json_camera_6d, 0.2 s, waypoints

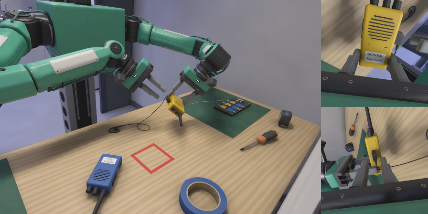R -4 -53 714, 76 59 28, -65 66 37, 26. L 66 -34 770, -65 67 36, -76 -58 -28, 57. Camera 1273, 9 -88 -46
{"right": {"position": [-0.004, -0.053, 0.714], "rotation": [-0.028, 0.462, -0.887, -0.651, 0.664, 0.366], "gripper": 0.026}, "left": {"position": [0.066, -0.034, 0.770], "rotation": [-0.020, 0.460, -0.888, -0.764, -0.580, -0.283], "gripper": 0.057}}

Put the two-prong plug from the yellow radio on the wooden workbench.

{"right": {"position": [0.003, -0.048, 0.716], "rotation": [-0.028, 0.462, -0.887, -0.652, 0.664, 0.366], "gripper": 0.026}, "left": {"position": [0.067, -0.034, 0.770], "rotation": [-0.020, 0.458, -0.889, -0.763, -0.582, -0.282], "gripper": 0.047}}
